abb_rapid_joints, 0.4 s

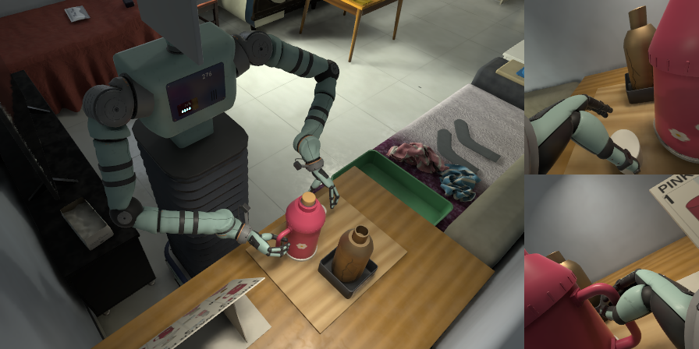R joints 22 22 -59 85 114 33 -14, 461 24 932, 38 89 -26, 92 -40 0, 5, tips 12 30 104, 18 48 105, 3 48 105. L joints 26 63 -66 117 19 -63 139, 404 236 913, 20 -40 -89, -89 -47 1, 80, tips 13 8 104, 18 -85 106, 4 -85 105. Torso joints 394. Base. Camera 860 -420 1924, -50 43 -75, 63 77 2
T_ROB_R: MoveAbsJ [21.7,21.8,-59.3,85.4,114.0,32.8,-14.2], vmax, fine, tool0;
T_ROB_R: g_MoveTo 5.5;
T_ROB_R: Set_thumb [12.3,30.2,104.3];
T_ROB_R: Set_index [18.2,48.3,104.8];
T_ROB_R: Set_middle [3.1,48.2,104.8];
T_ROB_L: MoveAbsJ [26.0,63.3,-65.5,116.7,19.2,-62.6,139.0], vmax, fine, tool0;
T_ROB_L: g_MoveTo 80.3;
T_ROB_L: Set_thumb [13.2,7.5,104.1];
T_ROB_L: Set_index [18.1,-85.3,105.5];
T_ROB_L: Set_middle [3.6,-85.5,105.0];
Set_torso [393.8];
Set_base [0.0,0.0,0.0];

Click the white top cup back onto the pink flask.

T_ROB_R: MoveAbsJ [21.7,21.7,-59.3,85.1,113.6,32.6,-13.8], vmax, fine, tool0;
T_ROB_R: g_MoveTo 5.2;
T_ROB_R: Set_thumb [12.4,30.4,104.2];
T_ROB_R: Set_middle [3.1,47.5,104.9];
T_ROB_L: MoveAbsJ [24.1,60.2,-66.0,112.4,14.5,-61.0,140.6], vmax, fine, tool0;
T_ROB_L: g_MoveTo 80.5;
T_ROB_L: Set_thumb [13.2,7.7,104.7];
T_ROB_L: Set_index [18.0,-85.3,105.6];
T_ROB_L: Set_middle [3.7,-86.0,105.8];
Set_torso [394.9];
Set_base [0.0,-0.2,0.0];
